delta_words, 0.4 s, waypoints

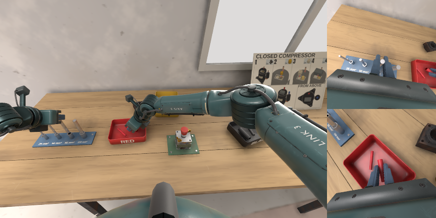R -149 492 420, -50 83 23, 44 2 90, 14. L -412 393 386, -6 70 71, 100 2 6, 10. Base. Head 0 42. Camera 524, 0 67 74, 100 0 0

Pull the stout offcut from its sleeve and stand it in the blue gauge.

R down 13 tipaway 0 open 13 L down 17 near 1 close 10 B500500500
